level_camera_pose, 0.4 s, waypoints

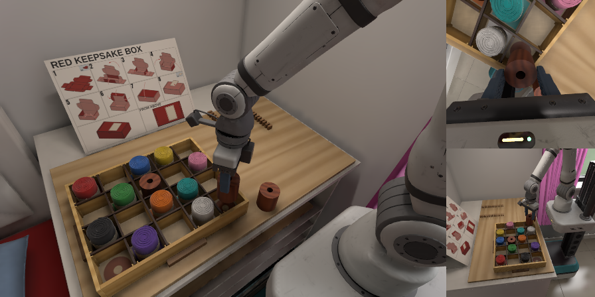R 36 446 378, 1 100 0, 30 0 95, 53. Base. Camera 593, 3 68 73, 100 -5 0
R509611344501600500530500595053 B500500500

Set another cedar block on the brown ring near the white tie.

R509613344500600500530500595043
